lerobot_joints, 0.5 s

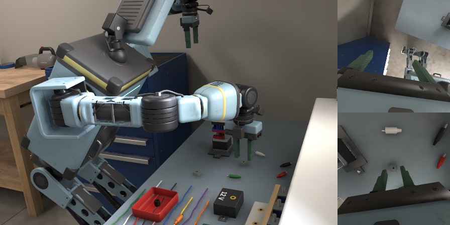R joints 128 13 -97 71 -85 85 -15, 602 -52 39, -1 0 -100, 95 -30 -1, 36. L joints 58 125 10 113 -44 105 -155, 309 417 342, 0 0 -100, 0 -100 0, 110. Torso joints 282. Base. Camera 783 -1174 599, -34 88 -33, 94 33 -9
{"right_j1.pos": 127.8, "right_j2.pos": 12.6, "right_j3.pos": -96.9, "right_j4.pos": 71.0, "right_j5.pos": -84.9, "right_j6.pos": 85.3, "right_j7.pos": -14.6, "right_grip.pos": 33, "left_j1.pos": 57.6, "left_j2.pos": 125.4, "left_j3.pos": 9.7, "left_j4.pos": 113.0, "left_j5.pos": -44.5, "left_j6.pos": 104.9, "left_j7.pos": -155.0, "left_grip.pos": 100, "t1.pos": 281.7, "forward.pos": 0.0, "left.pos": 0.0, "turn_left.pos": 0.0}

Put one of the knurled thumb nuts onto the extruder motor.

{"right_j1.pos": 126.0, "right_j2.pos": 12.2, "right_j3.pos": -97.6, "right_j4.pos": 70.6, "right_j5.pos": -86.2, "right_j6.pos": 83.6, "right_j7.pos": -14.9, "right_grip.pos": 33, "left_j1.pos": 57.6, "left_j2.pos": 125.4, "left_j3.pos": 9.7, "left_j4.pos": 113.0, "left_j5.pos": -44.5, "left_j6.pos": 105.0, "left_j7.pos": -155.0, "left_grip.pos": 100, "t1.pos": 281.7, "forward.pos": 0.0, "left.pos": -0.1, "turn_left.pos": 0.0}
